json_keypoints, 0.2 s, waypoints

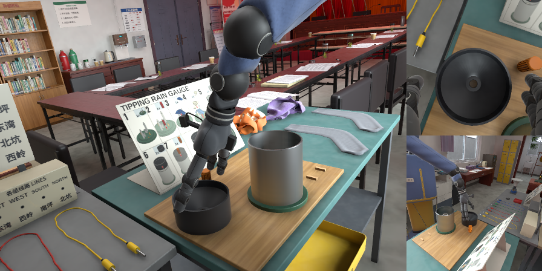R 662 357 109, 27 27 -92, 70 -71 0, 152, tips 0 -92 177, 15 90 178, -15 90 178. Camera 62 497 456, 90 -25 -35, -30 -94 -12
{"arm": {"points": [629.0, 324.8, 219.8, 601.2, 418.3, 108.9, 721.9, 295.3, 108.9], "thumb": [0.0, -92.2, 176.8], "index": [15.2, 90.4, 178.3], "middle": [-15.2, 90.3, 178.0]}}

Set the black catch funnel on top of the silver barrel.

{"arm": {"points": [629.9, 324.6, 212.3, 602.9, 417.3, 101.3, 722.1, 295.8, 101.3], "thumb": [0.0, -87.2, 176.8], "index": [15.2, 85.4, 178.3], "middle": [-15.2, 85.3, 178.0]}}
